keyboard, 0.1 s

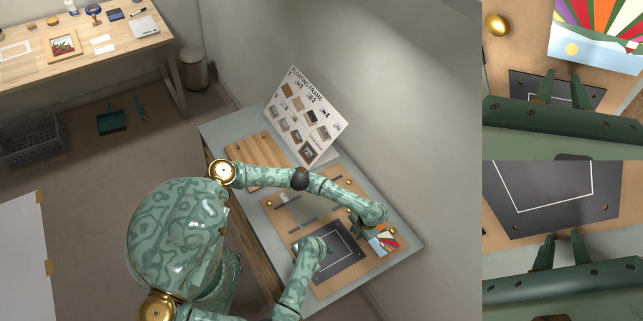R 203 1173 283, -2 100 1, 45 1 -89, 28. L 437 1171 404, 0 100 0, 46 -1 -89, 28. Base. Camera 1201, -2 84 55, 100 2 0

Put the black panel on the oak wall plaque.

R> f2 L> f3
